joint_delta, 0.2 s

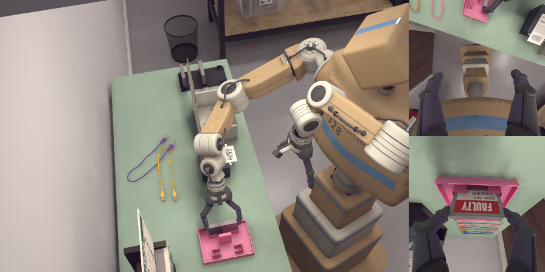R joints 72 17 -77 62 -61 -4 -34, 511 -80 71, 17 47 -87, -94 34 0, 93, tips 0 -56 146, 0 54 147. L joints 135 -12 -96 88 -74 43 -75, 283 -22 324, 0 0 -100, 0 -100 0, 126, tips 0 75 146, 0 -74 147. Torso joints 552. Base. Camera 787 438 1354, -26 -55 -80, -86 50 -7

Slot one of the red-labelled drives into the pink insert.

R489496493486516501486485t500528498i500460495
